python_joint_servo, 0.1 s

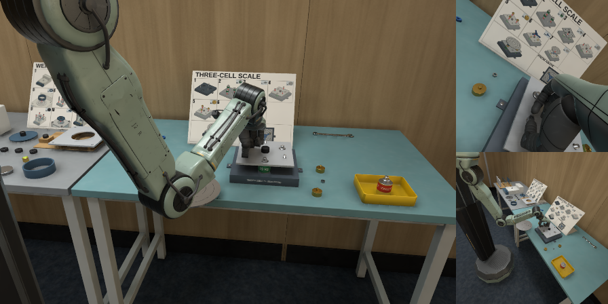R joints -21 17 103 15 -86 -22, 586 271 919, 0 0 -100, 69 73 0, 6, tips 23 38 128, 24 74 130, 8 52 89, -13 49 79. Torso joints 675. Base. Camera 19 -536 1405, 47 77 -44, 86 -52 0
arm.servo_j([-0.371, 0.291, 1.805, 0.258, -1.501, -0.381])
arm.gripper.move(0.006)
arm.move_thumb(0.023, 0.038, 0.128)
arm.move_index(0.024, 0.074, 0.130)
arm.move_middle(0.008, 0.052, 0.089)
arm.move_ring(-0.013, 0.049, 0.079)
torso.move(0.675)
base.move(0.000, 0.000, 0.000)

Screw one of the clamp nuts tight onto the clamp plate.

arm.servo_j([-0.391, 0.273, 1.828, 0.247, -1.502, -0.363])
arm.gripper.move(0.007)
arm.move_thumb(0.023, 0.037, 0.128)
arm.move_index(0.023, 0.074, 0.130)
